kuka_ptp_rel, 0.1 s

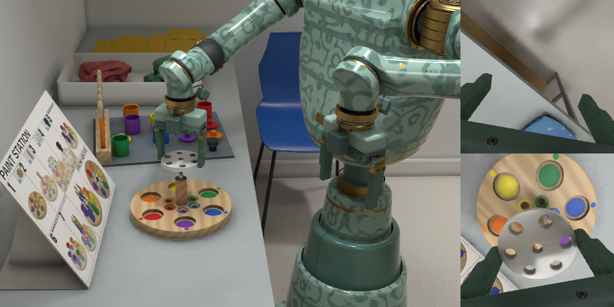R joints 55 16 -54 86 97 -132 64, 492 -95 148, 2 1 -100, -59 80 0, 91. L joints 98 73 -93 113 125 -108 74, 410 370 272, 1 0 -100, 0 100 0, 110. Torso joints 397. Base. Camera 1136 1109 843, -49 -75 -45, -84 54 1

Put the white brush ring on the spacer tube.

R: PTP_REL {A1 -0.57, A2 -0.55, A3 -0.22, A4 -0.84, A5 -1.84, A6 0.85, A7 -0.46}
R: GRIP(81.7)
L: PTP_REL {A1 -0.02, A2 0.01, A3 0.00, A4 -0.05, A5 -0.01, A6 0.02, A7 -0.07}
